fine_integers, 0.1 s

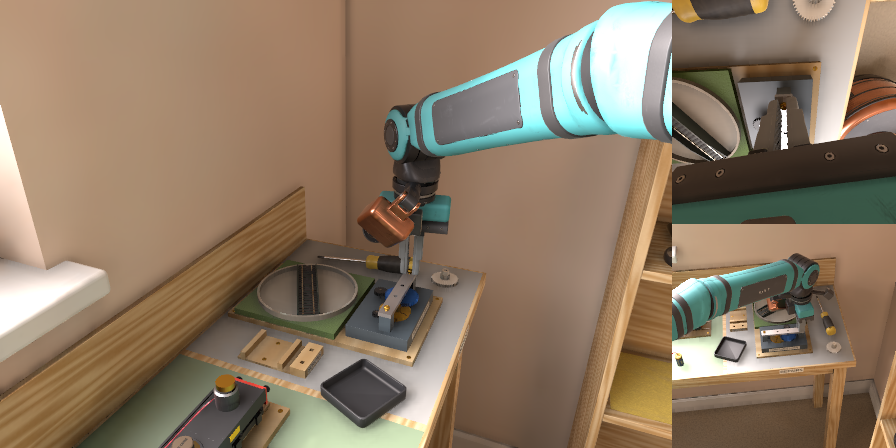R 504 -524 76, 0 -1 -100, -99 -14 0, 8. Camera 338 214 494, 34 -84 -42, -93 -37 -1
50423,-52418,7625,23699,-20591,100,807

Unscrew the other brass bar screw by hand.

50441,-52420,7653,26333,-17118,83,1807
